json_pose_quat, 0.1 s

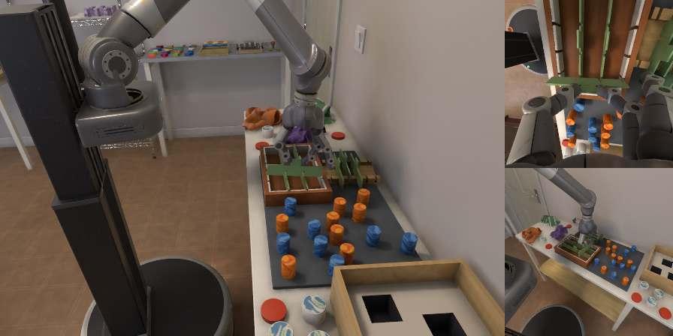R 527 -140 953, -8 2 -100, 97 -22 -9, 25, tips 0 -26 175, 30 99 175, 0 22 178, -30 97 175. Camera 198 -930 1453, 20 82 -53, 97 -26 -4
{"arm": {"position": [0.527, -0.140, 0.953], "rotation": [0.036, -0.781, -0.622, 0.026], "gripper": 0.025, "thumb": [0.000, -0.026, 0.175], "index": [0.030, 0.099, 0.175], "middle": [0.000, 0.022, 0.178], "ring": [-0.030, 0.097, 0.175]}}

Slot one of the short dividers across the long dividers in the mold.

{"arm": {"position": [0.530, -0.140, 0.947], "rotation": [0.036, -0.784, -0.619, 0.021], "gripper": 0.010, "thumb": [0.000, -0.017, 0.172], "index": [0.030, 0.098, 0.175], "middle": [0.000, 0.008, 0.173], "ring": [-0.030, 0.095, 0.176]}}
